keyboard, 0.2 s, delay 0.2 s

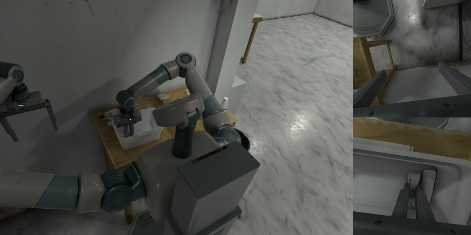R -177 885 796, 0 100 0, -87 0 -49, 14. L -492 656 591, 0 100 0, -86 0 -51, 128. Base. Camera 903, 6 67 74, 100 -9 0

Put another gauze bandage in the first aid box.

R> r24 w1 z17 L> d19 f12 w36 i1 x52
